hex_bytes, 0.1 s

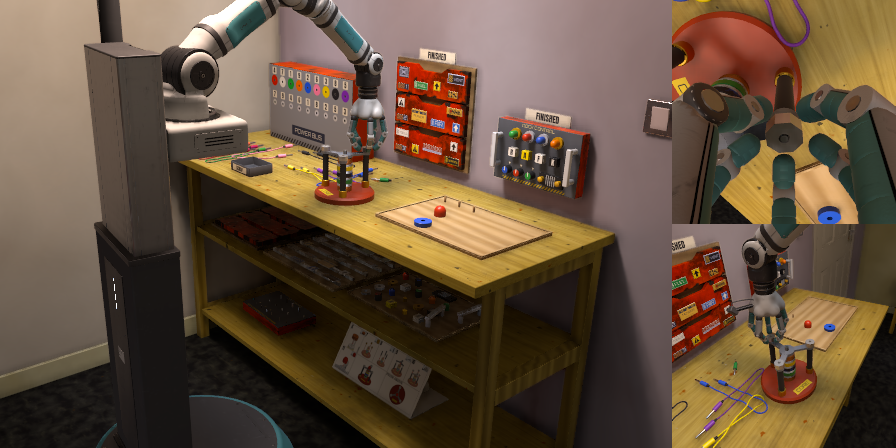R 100 547 2184, 0 100 0, 71 0 -70, 38, tips 0 -27 146, 26 -8 147, 16 22 147, -16 22 146, -25 -8 147. Base. Camera 704, 0 35 94, 100 -1 0

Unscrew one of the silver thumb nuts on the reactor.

7FD8068018027FFA88C23800800800800800800800800800800800800800800800800800800
